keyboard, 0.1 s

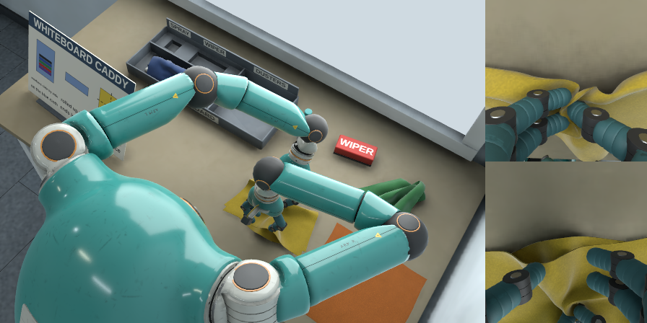R 85 1208 576, 0 100 0, -80 0 60, 35, tips 0 -26 145, 12 25 147, -12 25 147. L 127 1239 647, -30 86 -40, 80 0 -60, 0, tips 0 10 144, 12 -4 146, -12 -4 145. Base. Camera 1264, 2 85 53, 100 -3 0

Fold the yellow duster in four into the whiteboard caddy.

R> d1 f3 x1
